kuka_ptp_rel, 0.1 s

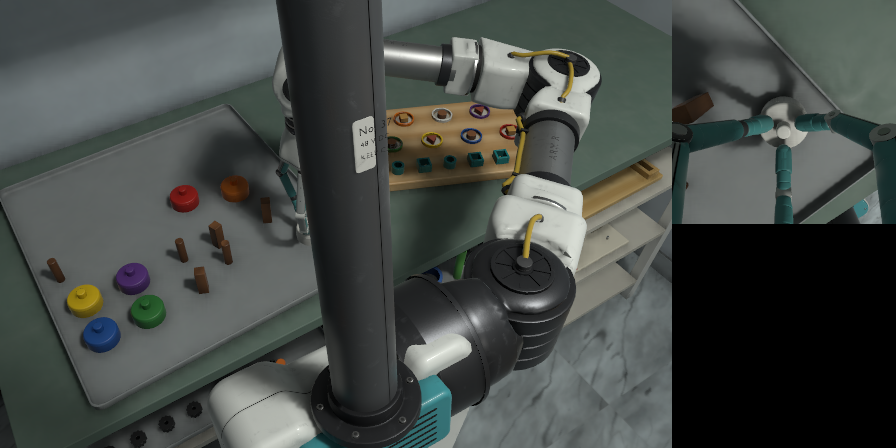R joints 99 54 -83 110 -89 96 36, 495 -187 45, 0 0 -100, -94 -34 0, 23, tips 0 -18 200, 16 9 199, -16 9 200. Torso joints 218. Base. Camera -164 134 836, 59 -33 -74, -49 -87 0

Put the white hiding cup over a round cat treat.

PTP_REL {A1 -0.07, A2 0.02, A3 -0.03, A4 -0.11, A5 -0.07, A6 -0.06, A7 -0.13}
GRIP(14.1)
